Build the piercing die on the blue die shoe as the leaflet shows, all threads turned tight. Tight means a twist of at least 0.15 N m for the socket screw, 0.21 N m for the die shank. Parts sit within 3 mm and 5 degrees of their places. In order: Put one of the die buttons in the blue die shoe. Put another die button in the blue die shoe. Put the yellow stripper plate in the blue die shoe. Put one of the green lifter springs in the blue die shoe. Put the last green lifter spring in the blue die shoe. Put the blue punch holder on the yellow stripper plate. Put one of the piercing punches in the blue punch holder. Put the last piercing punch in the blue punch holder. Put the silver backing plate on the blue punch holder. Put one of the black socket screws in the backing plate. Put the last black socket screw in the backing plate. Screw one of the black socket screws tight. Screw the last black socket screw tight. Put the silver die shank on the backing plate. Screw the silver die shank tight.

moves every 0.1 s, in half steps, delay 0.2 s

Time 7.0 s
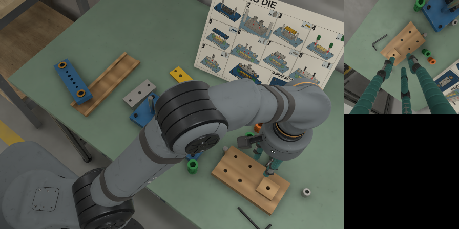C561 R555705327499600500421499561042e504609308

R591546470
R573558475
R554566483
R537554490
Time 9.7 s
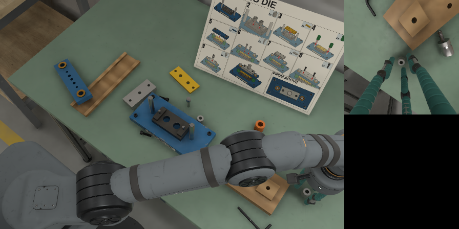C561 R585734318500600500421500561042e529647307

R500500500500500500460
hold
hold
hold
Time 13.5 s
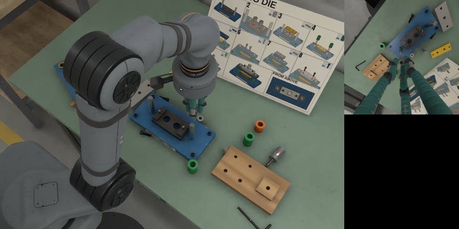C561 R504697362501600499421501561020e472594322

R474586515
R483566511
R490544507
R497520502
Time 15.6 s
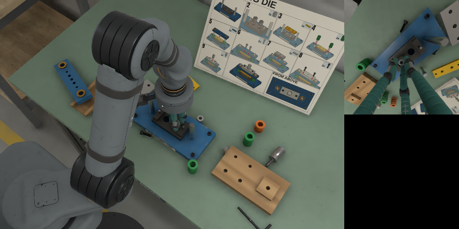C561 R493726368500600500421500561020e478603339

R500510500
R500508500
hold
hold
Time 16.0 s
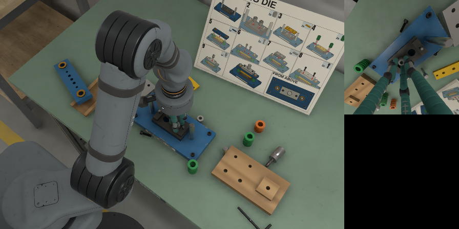C561 R493728368500600500421500561020e478604341

hold
R500500500499500498510
R500500500499500498505
R500500500500500500500
hold
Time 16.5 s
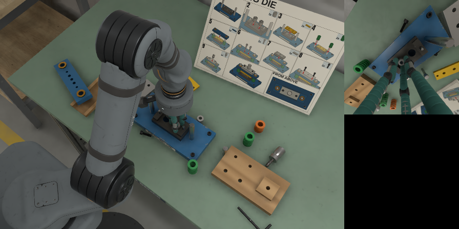C561 R493728368501600500421501561021e478604342

R502490499
R502472499
R509450503500494500500
R527432511499482498500
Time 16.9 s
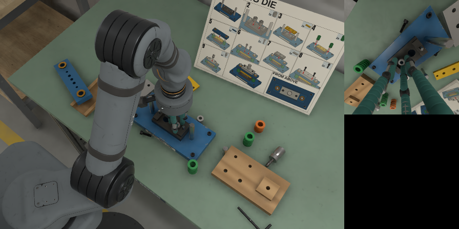C561 R493728368500600500421501561025e478604341

R546444522500466500500
R566470533498452501500
R572502536498448501500
R568530534500450500500
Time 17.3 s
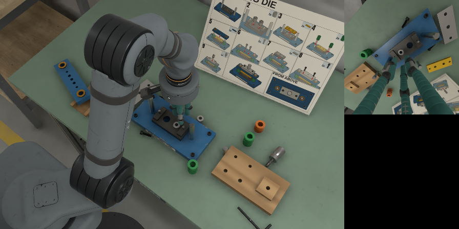C561 R498716371501600500413500549025e477600335

R550544524502464499500
R526544514501480497500
R512530507501492497500
R504512502
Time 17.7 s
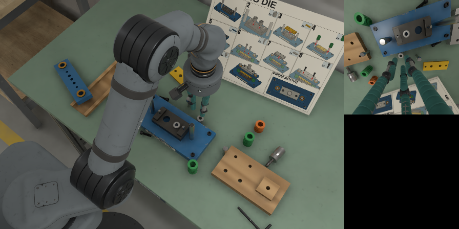C561 R512720378499600500401499517025e486608342

hold
R500500500
hold
hold
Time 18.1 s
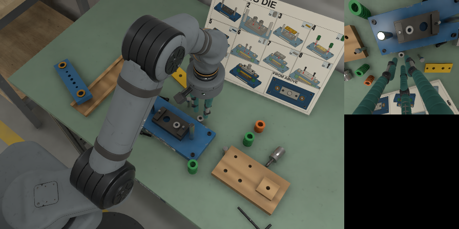C561 R513724378500600500401500513025e488610344

hold
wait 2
R500516500500500500506
R499532503
R499540503
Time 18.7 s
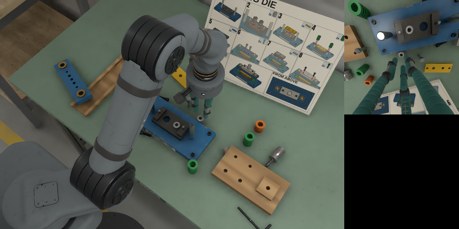C561 R513724379500600500401500514026e488610344

R499540503
R500534500
R500522500
R500510500
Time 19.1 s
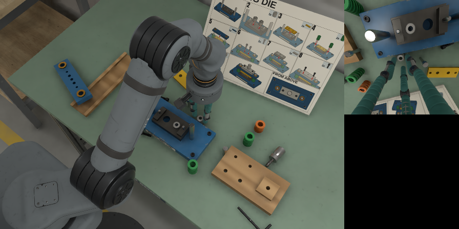C561 R513733379500600500401500514031e490614347

hold
hold
R500500500500500500468
hold
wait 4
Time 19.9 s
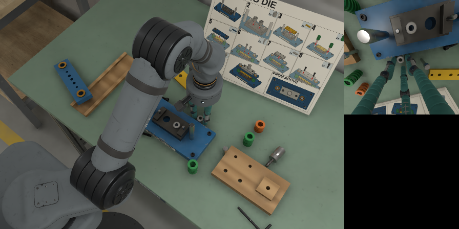C561 R513735379500600500401500514031e491616349

hold
hold
hold
hold
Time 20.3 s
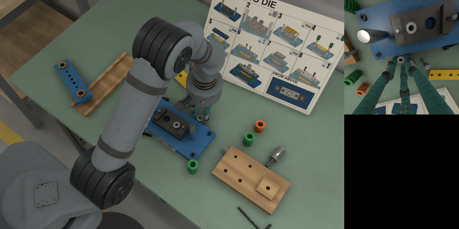C561 R513735379500600500401500514026e491616349

hold
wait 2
R504494502
R507488507
R513492516
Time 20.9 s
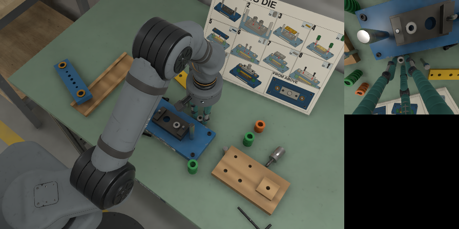C561 R513735379500600500401500514026e491616349

R516500520
R511508517
R506510508
hold
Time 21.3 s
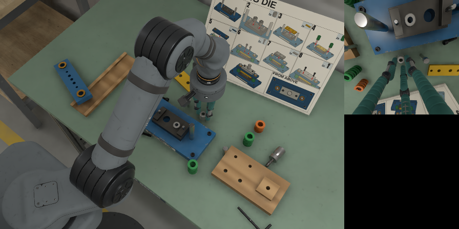C561 R516734382500600500401500513026e492617350

hold
R500500500500500500516
hold
hold
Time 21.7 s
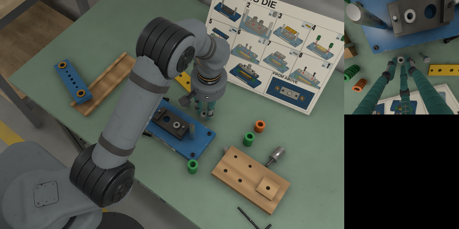C561 R516735383500600500401500513026e493618351

hold
hold
hold
R500498500
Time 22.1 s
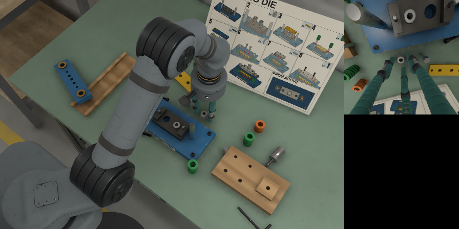C561 R516735383500600500401500513042e493618351

R500488500
R499474498
R498460497
R497452495
R492460491
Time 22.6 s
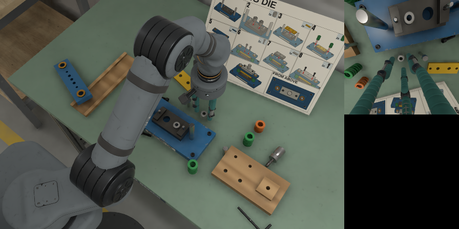C561 R516731383500600500401500514042e492616350

R489476488
hold
hold
R500500500
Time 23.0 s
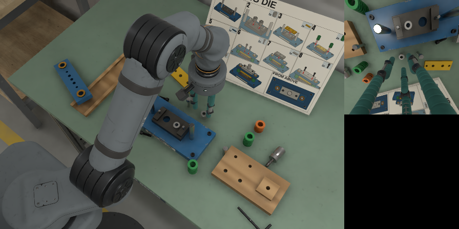C561 R515724381500600500401500513042e488611346

R500500500
hold
hold
hold
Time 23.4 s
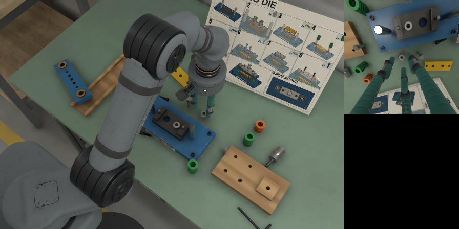C561 R515724381500600500401500513042e488611345

hold
R500514500
R501530502
R501538502
R501538502
R500530500
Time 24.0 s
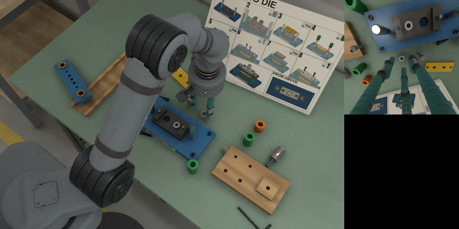C561 R515727381500600500401500514042e489613347

R500520500
R500510500
hold
hold
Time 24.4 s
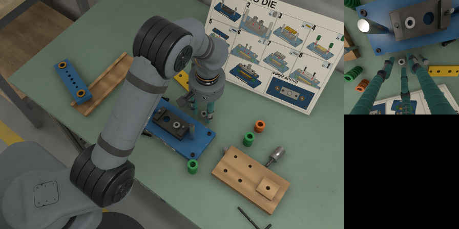C561 R515734381500600500401500513042e491616350

hold
R500500500500500500460
R500500500500500500460
R500500500500500500460
R500500500500500500462
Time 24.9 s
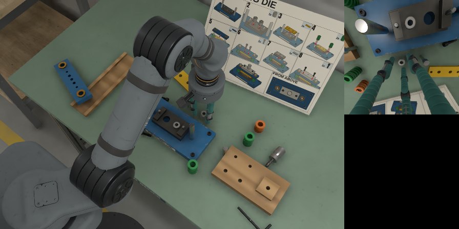C561 R515734381500600500401500514042e492616350

hold
hold
hold
hold
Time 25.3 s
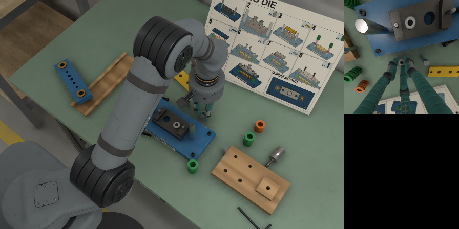C561 R515734381500600500401500514021e492616350

hold
hold
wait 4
R500490500
R500474500
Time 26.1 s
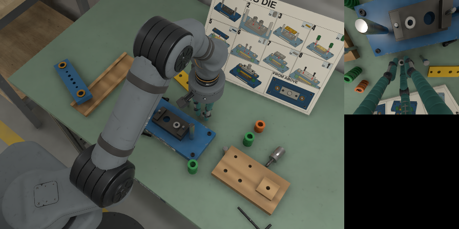C561 R515734381500600500401500514021e492616350

R489454498500494500500
R469436494500484500500
R443440487500472500500
R414464483498458501500
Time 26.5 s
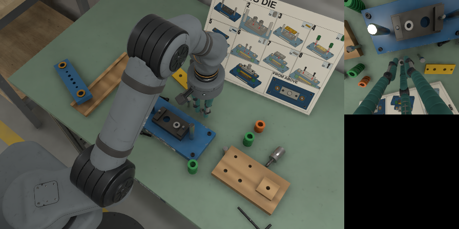C561 R513727381500600500401500510021e489613347

R402488479499450503500
R403500481499452503500
R422508485499462503500
R447512490497474502500
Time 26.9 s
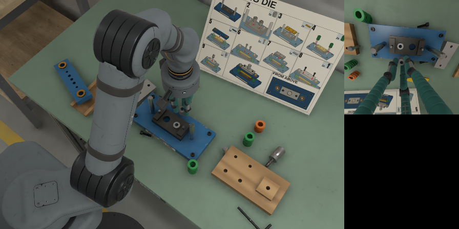C561 R495720377501600501402501478021e478603341

R472512494497486502500
R490506499
R497502499501498502500
hold
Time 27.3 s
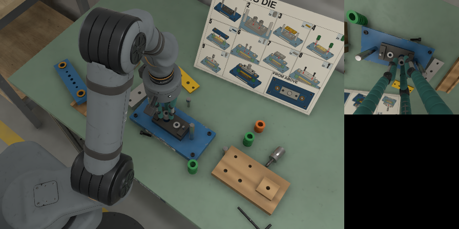C561 R485722375500600500407500462021e472601341

hold
hold
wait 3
R501504497
R501508497
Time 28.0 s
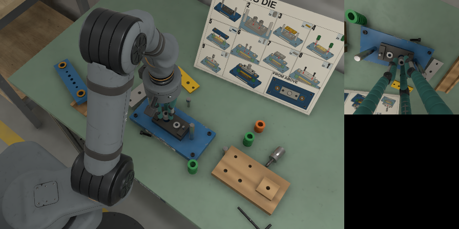C561 R485722375499600500408499462021e472602341

R502510499
R500510500e506510501
R500508500
R499508498500500500500
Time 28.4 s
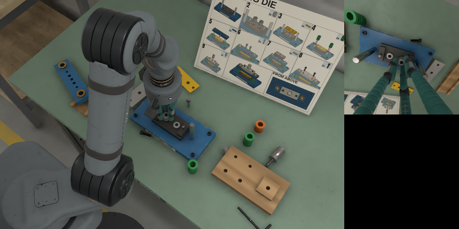C561 R485724374499600500408499462021e473602342

R500508500
R500510500
R500510500
R500508500
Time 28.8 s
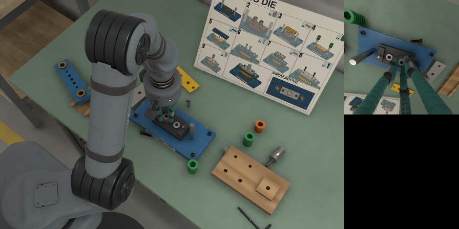C561 R485726374499600500408499462021e474604342

R500508500
R500506500
hold
R500500500
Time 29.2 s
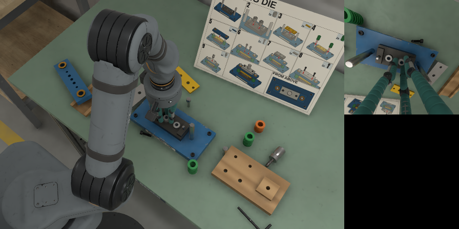C561 R485728374499600500408499462021e474605344

hold
hold
R500500500500500500510
R500500500500500500505
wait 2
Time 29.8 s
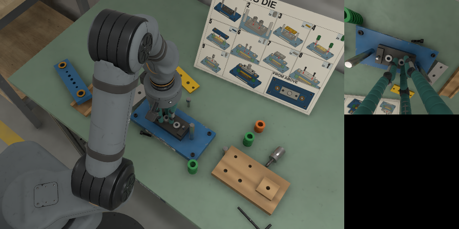C561 R485728374499600500408499462023e474605344

R500492500
R500480500
R500470500
R500470500
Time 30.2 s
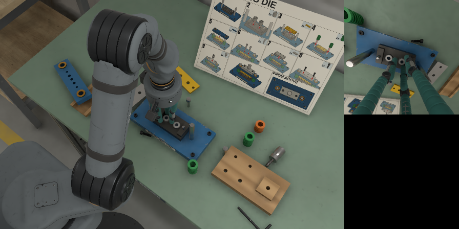C561 R485727374499600500408499462026e474605343

R500478500
hold
hold
hold
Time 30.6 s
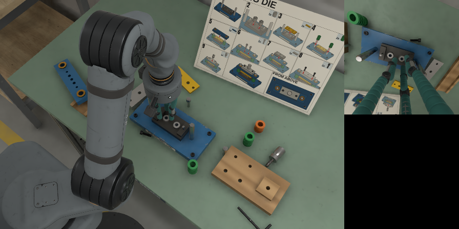C561 R485721374499600500408500462026e473602340

R502480506500500500540
R504458514500498500540
R510440529500494500540
R519430550500490500540
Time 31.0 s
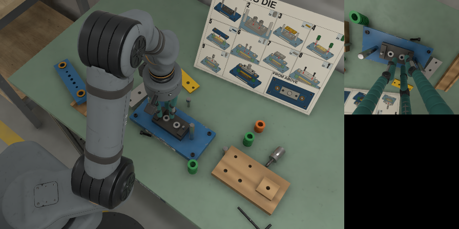C561 R486718375499600500408500461028e472601339

R530442577500484500540
R537466598499480498540
R540492610499478498533
R540510610499478498500
